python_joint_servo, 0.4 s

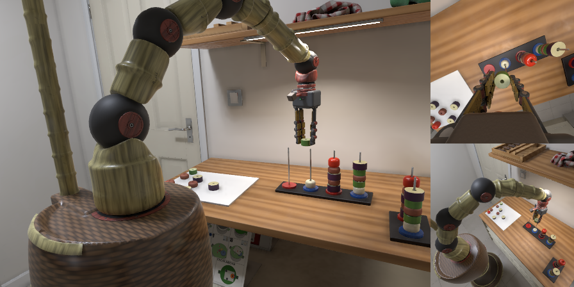R joints 10 32 22 68 0 58 0, 727 -126 214, 0 1 -100, -19 -98 -1, 38. Torso joints 310. Base. Camera -320 -594 482, 73 65 -23, 65 -76 -8
arm.servo_j([0.182, 0.567, 0.376, 1.179, 0.007, 1.013, 0.007])
arm.gripper.move(0.038)
torso.move(0.310)
base.move(0.000, 0.000, 0.000)

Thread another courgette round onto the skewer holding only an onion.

arm.servo_j([0.201, 0.587, 0.366, 1.155, 0.004, 1.023, -0.015])
arm.gripper.move(0.037)
